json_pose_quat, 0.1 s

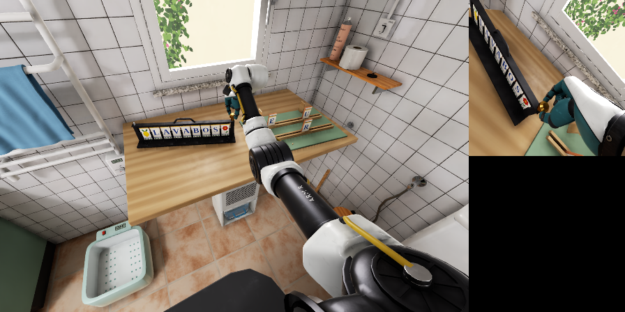R 699 -351 128, 0 0 -100, 99 16 0, 11, tips 12 28 125, 17 63 126, 7 45 69, -10 41 62, -22 41 56. Base. Camera 91 -42 570, 62 -33 -72, -45 -89 2
{"arm": {"position": [0.699, -0.351, 0.128], "rotation": [0.001, 0.649, 0.761, 0.000], "gripper": 0.011, "thumb": [0.012, 0.028, 0.125], "index": [0.017, 0.063, 0.126], "middle": [0.007, 0.045, 0.069], "ring": [-0.010, 0.041, 0.062], "little": [-0.022, 0.041, 0.056]}, "base": [0.000, 0.000, 0.000]}

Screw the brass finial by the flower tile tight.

{"arm": {"position": [0.699, -0.350, 0.128], "thumb": [0.016, 0.026, 0.125], "index": [0.015, 0.066, 0.126], "little": [-0.021, 0.041, 0.055]}}
